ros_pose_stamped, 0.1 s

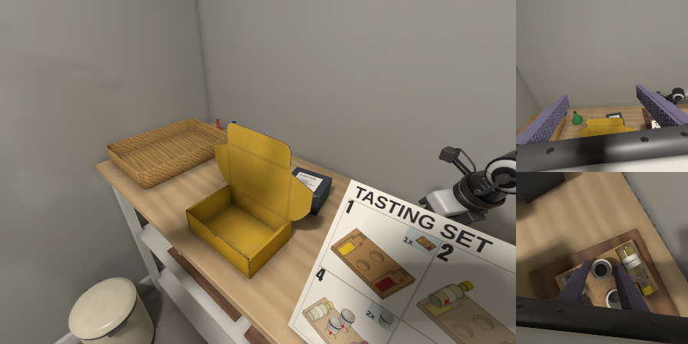R 585 -382 53, 40 10 -91, 23 -97 -1, 48. L 453 138 592, 77 -57 -27, -59 -81 3, 128. Base. Camera 159 1 500, 83 1 -56, 1 -100 0
right_pose: {position: {x: 0.5852, y: -0.3818, z: 0.0533}, orientation: {x: -0.970, y: -0.113, z: -0.212, w: 0.028}}
right_gripper: {position: 0.0476}
left_pose: {position: {x: 0.4527, y: 0.1380, z: 0.5920}, orientation: {x: 0.760, y: -0.237, z: 0.572, w: 0.198}}
left_gripper: {position: 0.1280}
base: {forward: 0.0000, left: 0.0000, turn_left: 0.000}

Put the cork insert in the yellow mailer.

right_pose: {position: {x: 0.5822, y: -0.3829, z: 0.0723}, orientation: {x: -0.971, y: -0.108, z: -0.212, w: 0.031}}
left_pose: {position: {x: 0.4528, y: 0.1381, z: 0.5919}, orientation: {x: 0.760, y: -0.237, z: 0.572, w: 0.198}}
